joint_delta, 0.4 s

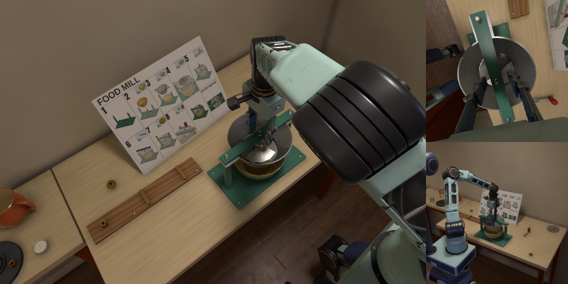R joints -45 38 -64 109 41 59 56, 482 -29 185, 0 0 -100, 100 -5 0, 54. Torso joints 375. Base. Camera 164 343 850, 48 -31 -82, -64 -76 -8

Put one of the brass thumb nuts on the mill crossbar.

R494492491496490509507502 B500500500
